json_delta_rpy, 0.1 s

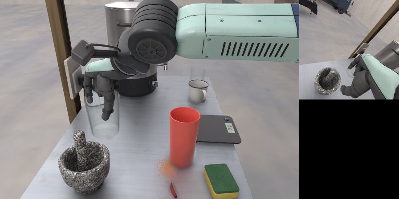R 124 635 250, 4 21 -98, 71 69 17, 34, tips 15 13 124, 16 81 125, 6 43 74, -10 42 64, -21 39 59. Camera -304 482 504, 88 8 -48, 9 -100 0

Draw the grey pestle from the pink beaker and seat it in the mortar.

{"arm": {"position": {"x": -1.3, "y": -6.7, "z": 4.0}, "rotation": {"roll": 1.6, "pitch": -0.2, "yaw": -0.1}, "grip": 0.36, "little": {"little_x": -0.4, "little_y": -0.1, "little_z": 0.9}}}
